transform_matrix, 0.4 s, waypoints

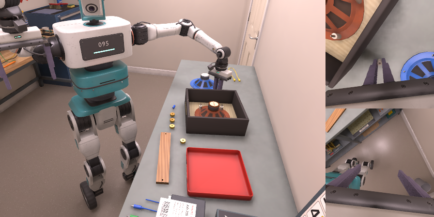R 297 -325 360, 0 0 -100, 0 -100 0, 128. L 337 597 30, 0 0 -100, -99 -12 0, 15. Base. Camera 1123 -366 717, -68 49 -55, 57 82 2
right matrix: 1.000 -0.002 0.000 0.297 -0.002 -1.000 0.000 -0.325 0.000 0.000 -1.000 0.360; gripper: 0.128
left matrix: 0.121 -0.993 0.000 0.337 -0.993 -0.121 0.003 0.597 -0.003 0.000 -1.000 0.030; gripper: 0.015
base: 0.000 0.000 0.000

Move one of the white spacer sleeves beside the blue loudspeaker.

right matrix: 1.000 -0.002 0.000 0.298 -0.002 -1.000 0.000 -0.324 0.000 0.000 -1.000 0.360
left matrix: 0.114 -0.993 0.000 0.337 -0.993 -0.114 -0.002 0.596 0.002 0.000 -1.000 0.021; gripper: 0.026
base: -0.001 0.000 0.000
